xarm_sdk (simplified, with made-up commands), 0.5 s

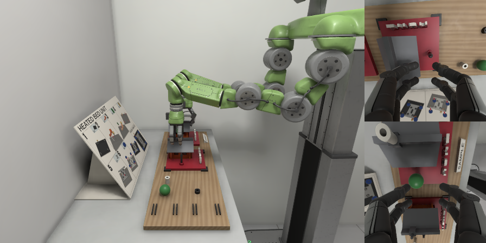R 557 -233 156, 0 0 -100, -100 3 0, 59, tips 18 -38 147, 18 37 147, -18 38 147, -18 -38 147. L 600 1 151, 0 0 -100, 12 99 0, 27, tips 18 21 147, 18 -21 147, -18 -21 147, -18 22 146. Base. Camera 596 977 582, -2 -94 -33, -100 2 -1
right.set_servo_cartesian([557.4, -233.4, 155.7, -180.0, 0.2, -92.0])
right.set_gripper_position(398)
right.move_thumb(18.4, -37.6, 146.6)
right.move_index(18.4, 37.4, 146.8)
right.move_middle(-18.4, 37.6, 146.8)
right.move_ring(-18.4, -37.6, 146.7)
left.set_servo_cartesian([600.0, 1.3, 151.4, -179.9, 0.0, 172.9])
left.set_gripper_position(181)
left.move_thumb(18.4, 21.4, 146.6)
left.move_index(18.4, -21.4, 146.6)
left.move_middle(-18.4, -21.2, 146.8)
left.move_ring(-18.4, 21.7, 146.4)
base.move(0.0, 0.0, 0.0)

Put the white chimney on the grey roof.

right.set_servo_cartesian([557.5, -233.2, 155.6, -180.0, 0.1, -92.0])
right.set_gripper_position(401)
right.move_thumb(18.4, -37.8, 146.7)
right.move_index(18.4, 37.8, 146.8)
right.move_middle(-18.4, 38.0, 146.8)
right.move_ring(-18.4, -37.7, 146.6)
left.set_servo_cartesian([648.7, 119.6, 91.9, -180.0, 0.1, 164.4])
left.set_gripper_position(189)
left.move_thumb(18.4, 21.9, 146.5)
left.move_index(18.4, -22.1, 146.5)
left.move_middle(-18.4, -21.9, 146.8)
left.move_ring(-18.4, 22.7, 146.3)
